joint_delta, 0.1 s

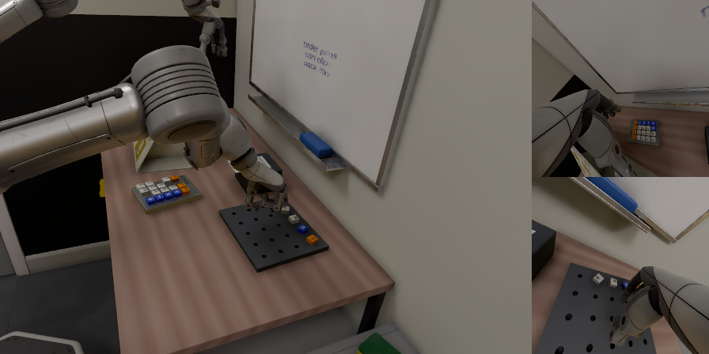R joints 107 51 -123 105 68 -62 120, 714 -239 826, -6 0 -100, 80 -60 -5, 13, tips 16 30 122, 18 72 124, 7 47 80, -10 43 72. L joints 116 41 -96 47 -91 81 -122, 799 161 1114, 0 0 -100, -87 -50 0, 104, tips 9 10 133, 25 -112 135, 6 -113 135, -11 -113 131. Torso joints 569. Base. Camera 214 -817 1379, 56 65 -51, 79 -61 8

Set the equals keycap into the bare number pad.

R472439515340626405561499t500500500i500501501m500500499r500500500 L500500500499500501499500 B500500500
